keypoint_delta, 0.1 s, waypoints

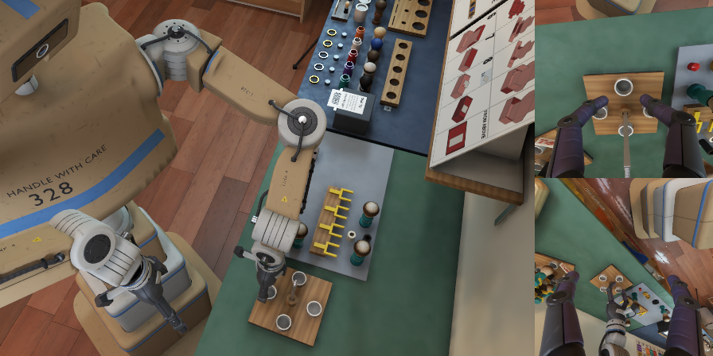R -175 878 293, 20 98 10, -46 0 89, 126, tips 0 -74 146, 0 74 147. L 32 1063 381, 1 100 0, 35 -1 93, 46, tips 0 32 146, 0 -31 147. Base. Camera 1151, 2 84 54, 100 -2 0

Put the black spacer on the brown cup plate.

R499500500502500500501501499t500500500i500500500 L510450510498500496502500504t500500500i500500500 B501500500
